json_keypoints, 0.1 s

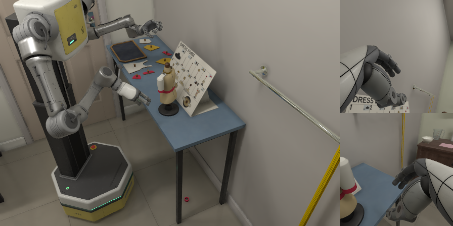R 461 -38 997, 35 47 -81, 86 -51 7, 55, tips 13 15 134, 26 86 136, 7 86 135, -11 43 71. L 396 412 1159, 66 -75 -9, -61 -46 -65, 48, tips 13 -18 134, 26 -82 135, 7 -83 135, -11 -44 71. Base. Camera 920 -1170 1916, -21 74 -64, 97 26 -1
{"right": {"points": [419.9, -94.4, 1094.0, 429.2, -18.9, 993.9, 493.8, -57.1, 999.4], "thumb": [12.7, 15.0, 134.0], "index": [25.8, 86.3, 135.6], "middle": [6.6, 86.5, 135.3], "ring": [-10.6, 43.3, 71.1]}, "left": {"points": [317.0, 502.4, 1169.4, 375.1, 396.9, 1136.7, 416.5, 428.0, 1181.0], "thumb": [13.3, -18.4, 134.2], "index": [25.6, -82.4, 135.0], "middle": [6.9, -83.1, 135.3], "ring": [-11.1, -43.6, 70.9]}, "base": [0.0, 0.0, 0.000]}

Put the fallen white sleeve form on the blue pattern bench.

{"right": {"points": [419.7, -94.3, 1094.7, 428.9, -18.8, 994.5, 493.8, -57.1, 1000.1], "thumb": [12.7, 14.8, 134.0], "index": [25.8, 86.4, 135.6], "middle": [6.8, 86.2, 135.3], "ring": [-10.6, 43.3, 71.2]}, "left": {"points": [276.1, 534.6, 1153.0, 337.0, 430.8, 1120.4, 378.2, 463.8, 1163.2], "thumb": [13.1, -18.5, 134.2], "middle": [6.9, -83.0, 135.3], "ring": [-11.1, -43.6, 71.0]}}
